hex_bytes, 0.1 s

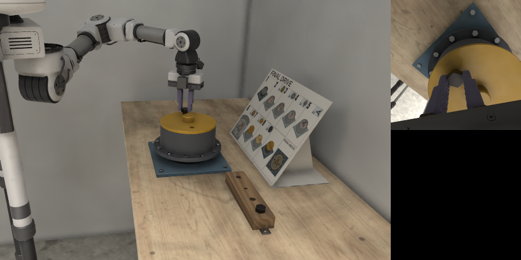R -18 412 1222, 0 100 1, 95 0 -30, 23. Base. Camera 574, 1 37 93, 100 -4 0

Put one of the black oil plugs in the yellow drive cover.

8017FC82D800802870E31800800800
